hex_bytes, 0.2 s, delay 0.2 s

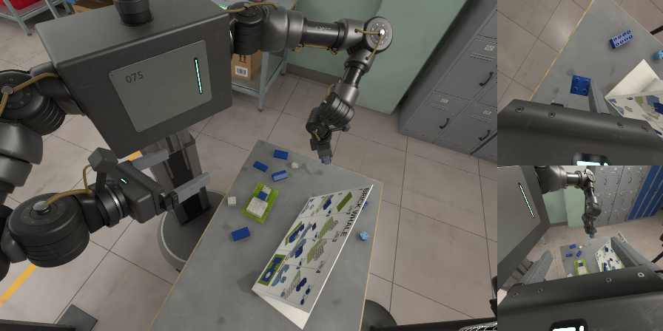R -116 387 265, 63 31 71, 77 -22 -60, 110. L 324 773 586, 38 93 -1, -4 0 -100, 31. Base. Camera 1715, 2 82 57, 100 -3 0

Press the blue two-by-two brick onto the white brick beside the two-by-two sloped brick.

8008008008008008000008098CD7C076180E9AFFEF800800800
